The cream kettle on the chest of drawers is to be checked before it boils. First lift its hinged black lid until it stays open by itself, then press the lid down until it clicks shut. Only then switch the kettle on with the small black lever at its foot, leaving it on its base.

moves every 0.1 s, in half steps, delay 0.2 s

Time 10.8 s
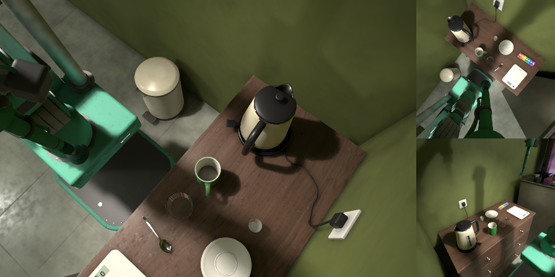C571 R450608281510599503514502401040e381581335

hold
R515504507500498500500
R536512520500492500500
R558522531499488502500
R574530540499484502500
R583534545500482500500
R583534548500482497500
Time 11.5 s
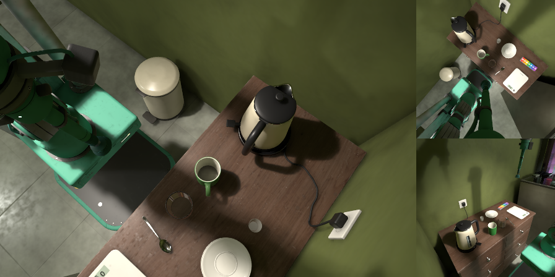C571 R459611287509600503521501402040e382581333

R583534548500482497500
R583534548501482498500
R584536546500482500500
R583536545501482498500
R580538545501482498500
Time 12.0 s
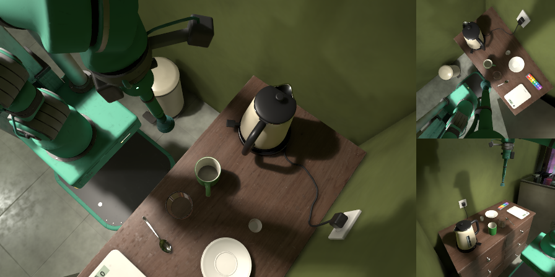C571 R485623302507600504540500408040e395581328

R580540545500482497500
R580540545500482497500
R578542544501482498500
R580546542500482500500
R580546542500482500500
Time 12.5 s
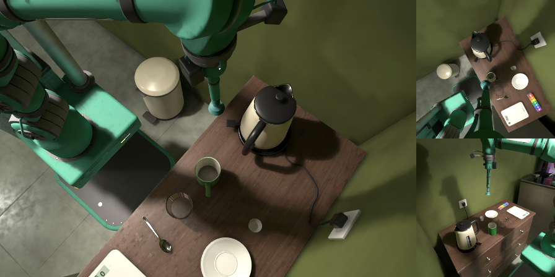C571 R508635315506600504555500417040e412584326

R576548544501484498500
R573552541500484497500
R571556540500482497500
R568562537501482498500
R562568535501482498500
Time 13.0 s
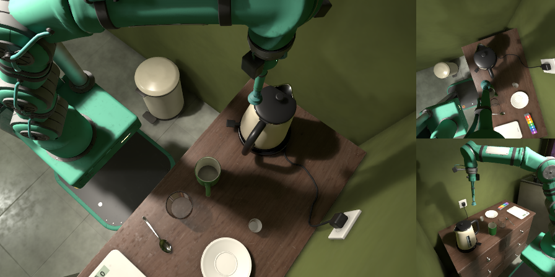C571 R530650327505600504569500427040e432592328

R556574533501482498500
R543568524500484497500
R525560514500488497500
R510540506501492498500
R503526503501496498500
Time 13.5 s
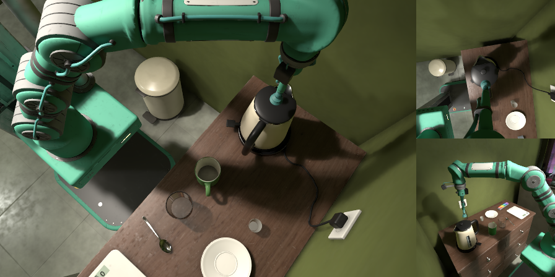C571 R544668334504600505578500438040e444599330

R500516500
R497506500
R497500497
hold
hold
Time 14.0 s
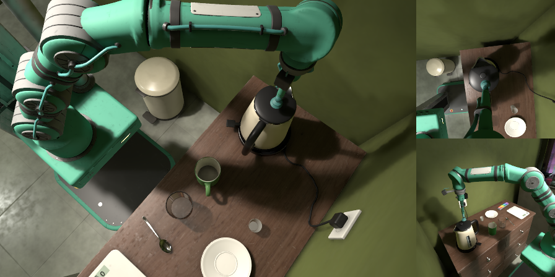C571 R545674335504600506580500440040e445600331

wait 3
R496494499
hold
R497496497
hold
hold
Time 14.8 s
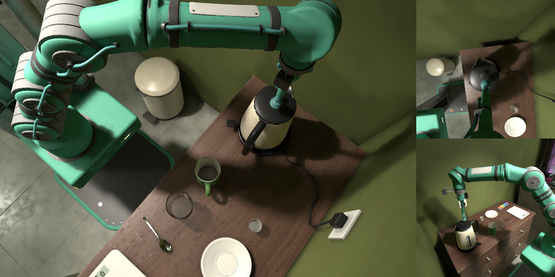C571 R544673335504600506580500440040e445600331

R494516500500500500460
R490534502
R493534502
R497526500
R500518500
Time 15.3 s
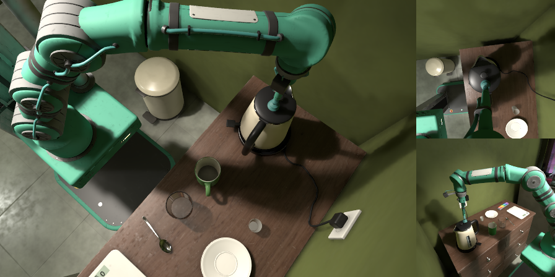C571 R543679335504600506580500440040e444600331

R499514502
hold
hold
R500504500
hold
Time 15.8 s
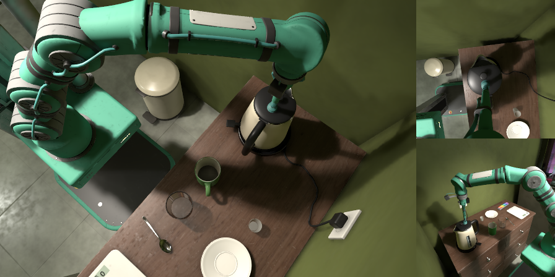C571 R544682335505600506580500440000e444600331

R500504500500500500500
R500498500505500497500
R500492497513500490500
R500488497522498484500
R498484496525500480500
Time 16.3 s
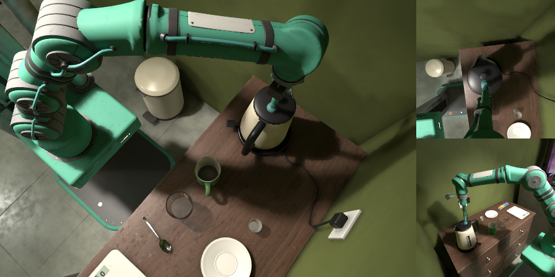C571 R543682335506599509580501440000e443600330

R498484496527500478500
R498486496528500479500
R497486495527502481500
R497488495527502481500
R497488495528502479500
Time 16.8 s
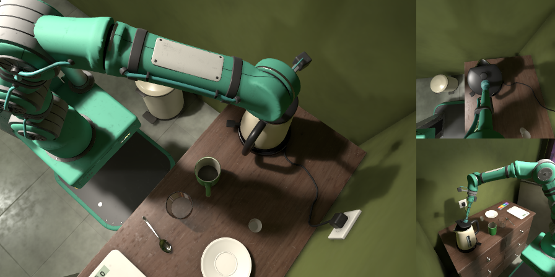C571 R543678334527589537581500441000e429592323

R497488495528502479500
R497490495527502481500
R497492495527500481500
R497492495528500479500
R495492493528502479500
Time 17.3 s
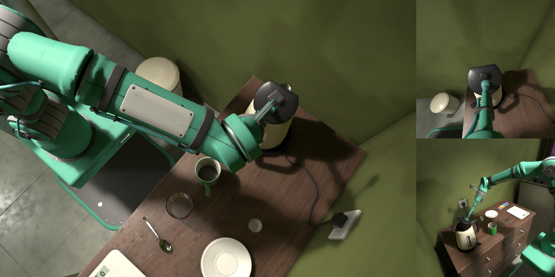C571 R541676332542570558581500441000e424591318

R494494495528502479500
R494496495528502479500
R497496495528500479500
R494498495527500481500
R494498495527500481500
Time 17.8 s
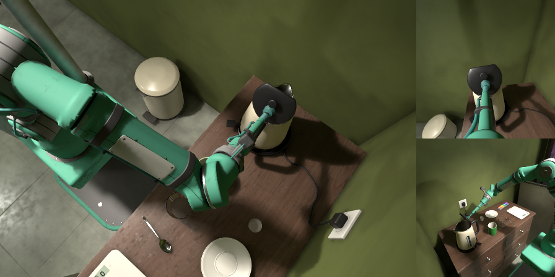C571 R540674329554541573580500441000e424594312

R494500495527500481500
R497500497523500486500
R497502500516500490500
R499502502
hold
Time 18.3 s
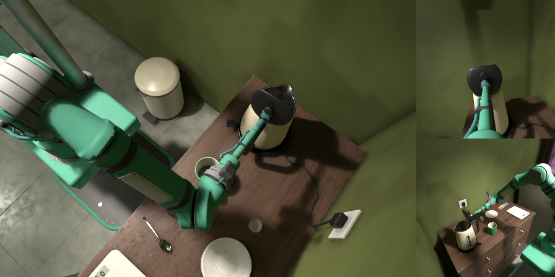C571 R538673327559510580580500441000e431602304

hold
R500502503500500500530
R499502502
R498500499
R494500495
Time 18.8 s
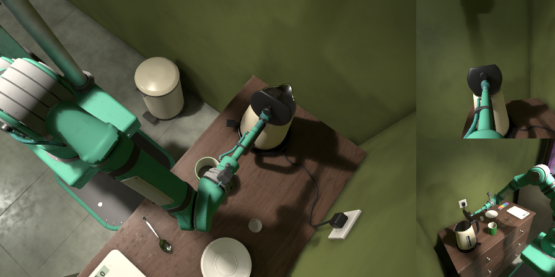C571 R538673327559509580581500441000e431602303

R489498488
R486496485
R491496492
hold
R498498499
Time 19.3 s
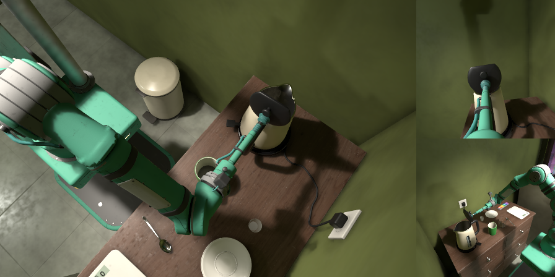C571 R536673324559510580581500441040e430602302

Re504490495
hold
hold
hold
hold
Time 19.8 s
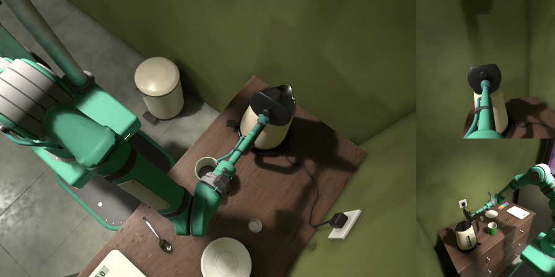C571 R536673324559510580581500441040e430601302

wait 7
R504498511492500506500
R511496520483500514500
R515496526476500519500
R519496527472502521500
R533486547472502521500
R546476563472500521500
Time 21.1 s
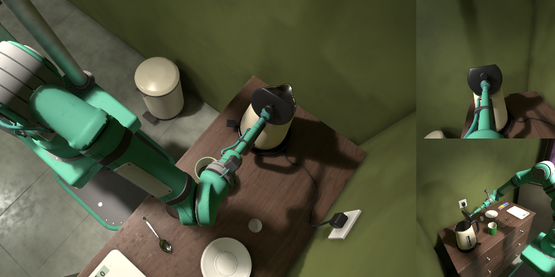C571 R539673328557527578581500441040e427597307

R541484559470500522500
R532498543473502519500
R519512524484502510500
R508522509
R500526503
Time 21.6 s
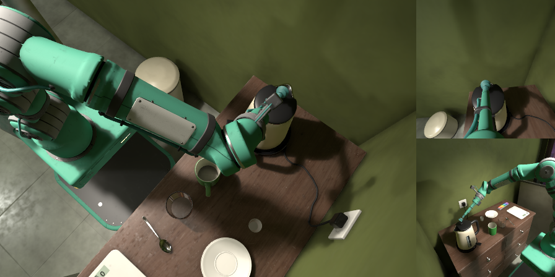C571 R549672343549557566580500440040e426592318

R499532502
R499536502
R499538502
R494536498500500503500
hold
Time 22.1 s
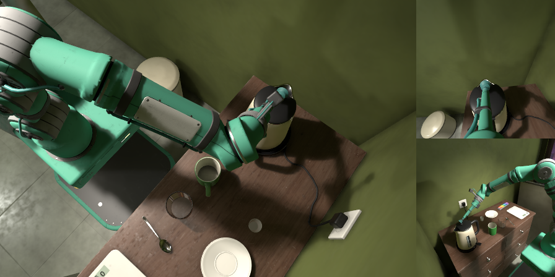C571 R551676344550556566580499440040e428593318

hold
R492504493
R487478491
R473462495
R455456501
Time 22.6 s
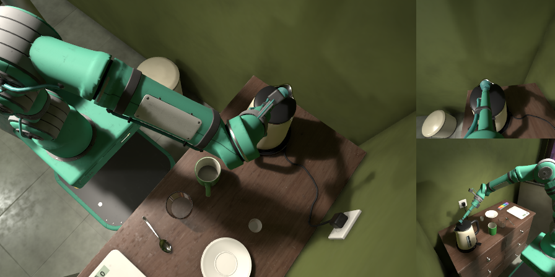C571 R550674343549557565580500440040e427593318

R429464502500500500500
R407480504
R400506503499498502500
R405534503
R428564501497498503500
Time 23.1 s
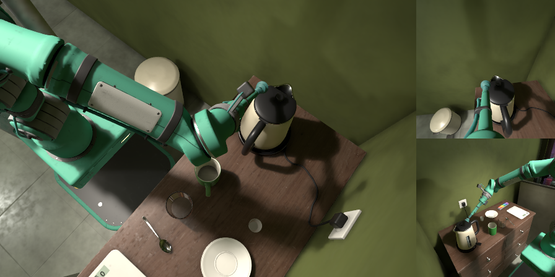C571 R532668344550557565580499439040e412587322

R452586501
R474598499497500503500
R489602498
R498602499e561522478
R505600497497500503500e568526476
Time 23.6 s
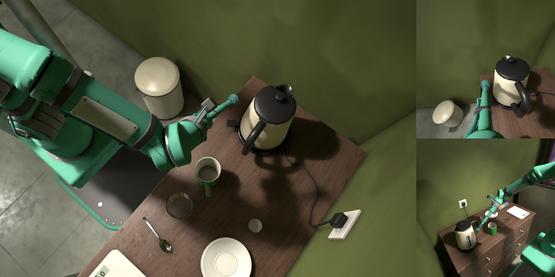C571 R517692344549559564580500440040e409588322

R507586498e558528481
R506566500e546526487
R504544498e533518489
R503526500
R500512500
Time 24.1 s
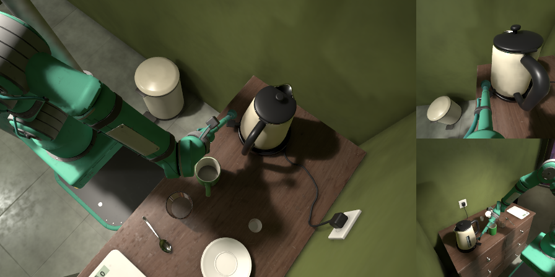C571 R519714344548560564580500440040e423595317

hold
hold
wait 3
R500500500
hold
R500498500
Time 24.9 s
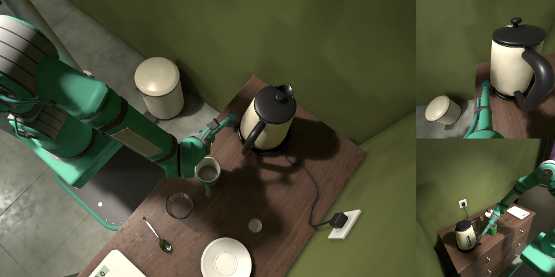C571 R519716344548560564580500440040e424595316

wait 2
R497522500
R499546502
R499546502
R498534499
R498528499
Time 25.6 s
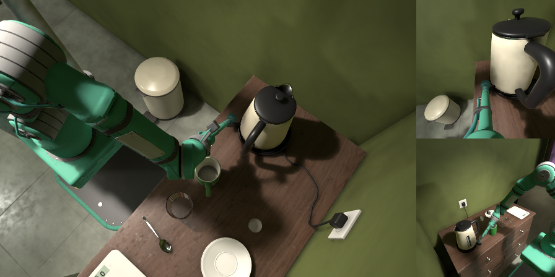C571 R519721344548561564580500440040e428598315

R497528500
R497520500
hold
hold
hold
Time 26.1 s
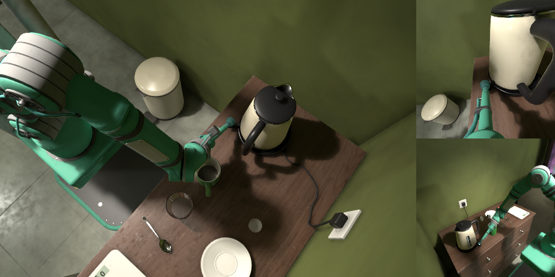C571 R520728344548560564580500440040e433602314

R496480499
R493454499
R483428501
R465418504
R444422507
R433436508
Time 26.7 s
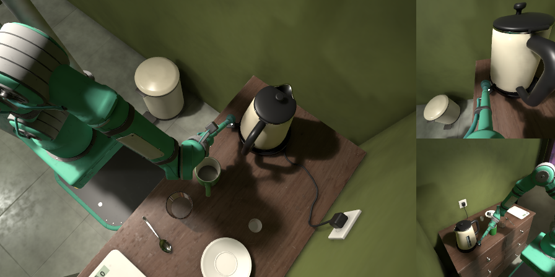C571 R518720344548561563580500440040e426597316

R439454506
R454470505
R476486503
hold
hold
